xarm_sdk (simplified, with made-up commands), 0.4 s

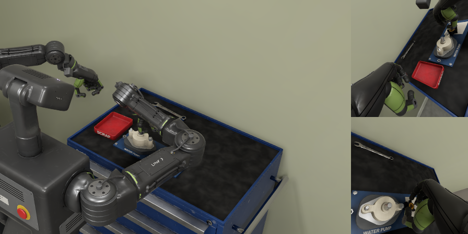R 509 -51 1054, -1 -1 -100, 86 -51 0, 9, tips 17 30 106, 18 64 108, 6 43 74, -10 40 66, -21 39 60. L 495 228 1102, -1 -1 -100, -84 53 0, 11, tips 18 -29 106, 18 -65 108, 7 -44 74, -10 -40 66, -21 -39 59. Base. Camera -595 -804 2111, 69 41 -59, 55 -84 6
right.set_servo_cartesian([508.8, -50.6, 1053.6, -179.8, 0.8, 59.1])
right.set_gripper_position(80)
right.move_thumb(17.2, 29.8, 106.0)
right.move_index(17.8, 64.1, 107.8)
right.move_middle(6.1, 43.5, 74.1)
right.move_ring(-9.9, 40.0, 66.1)
right.move_little(-20.9, 38.8, 59.7)
left.set_servo_cartesian([494.5, 228.5, 1102.3, 179.9, -0.5, -122.3])
left.set_gripper_position(96)
left.move_thumb(17.6, -28.7, 106.1)
left.move_index(17.6, -65.4, 107.7)
left.move_middle(6.6, -43.8, 74.4)
left.move_ring(-9.7, -40.0, 65.9)
left.move_little(-21.2, -38.8, 59.3)
base.move(0.0, 0.0, 0.0)

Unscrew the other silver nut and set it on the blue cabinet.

right.set_servo_cartesian([509.1, -49.4, 1034.7, -179.8, 0.8, 59.1])
right.set_gripper_position(81)
right.move_thumb(17.3, 29.7, 106.0)
right.move_index(17.5, 63.6, 107.8)
right.move_middle(6.5, 43.5, 74.2)
right.move_ring(-10.0, 40.1, 66.5)
right.move_little(-20.6, 38.8, 59.7)
left.set_servo_cartesian([494.7, 228.1, 1103.0, 179.9, -0.5, -122.3])
left.set_gripper_position(97)
left.move_thumb(17.3, -28.8, 106.1)
left.move_index(17.7, -65.4, 107.7)
left.move_middle(6.6, -43.8, 74.6)
left.move_ring(-9.8, -40.6, 65.4)
left.move_little(-20.9, -38.9, 58.9)
base.move(0.0, -0.1, 0.0)
